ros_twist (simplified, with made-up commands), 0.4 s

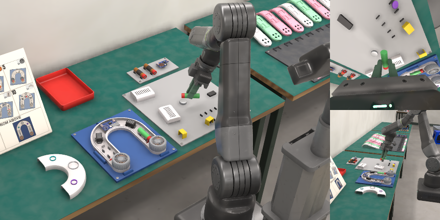R 498 -212 79, 20 27 -94, -81 59 -1, 17. Base. Camera -643 893 1259, 59 -51 -62, -62 -78 6

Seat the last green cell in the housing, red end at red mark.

twist: {linear: {x: -0.025, y: 0.281, z: 0.001}, angular: {x: 0.00, y: 0.00, z: 1.78}}
gripper: {position: 0.011}
cmd_vel: {linear: {x: 0.000, y: 0.000}, angular: {z: 0.000}}
